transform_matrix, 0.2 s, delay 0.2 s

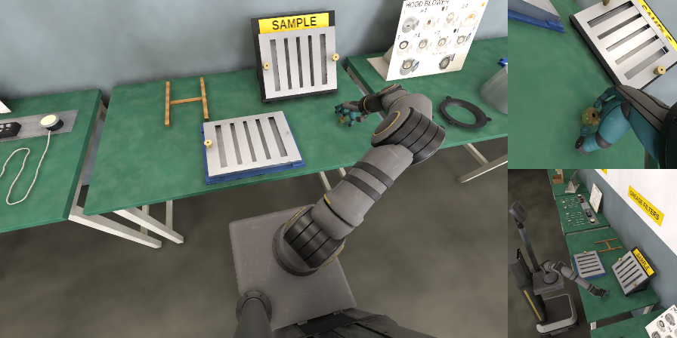R 489 -337 11, 0 0 -100, 97 25 0, 25, tips 13 13 90, 14 65 91, 6 37 62. Base. Camera 5 143 602, 49 -11 -87, -22 -98 0
matrix: -0.249 0.968 0.002 0.489 0.968 0.249 0.001 -0.337 0.000 0.002 -1.000 0.011; gripper: 0.025; thumb: 0.013 0.013 0.090; index: 0.014 0.065 0.091; middle: 0.006 0.037 0.062
base: 0.000 0.000 0.000

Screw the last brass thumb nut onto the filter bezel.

matrix: -0.249 0.969 0.002 0.489 0.969 0.249 0.001 -0.338 0.000 0.002 -1.000 0.009; gripper: 0.020; thumb: 0.013 0.017 0.090; index: 0.014 0.060 0.091
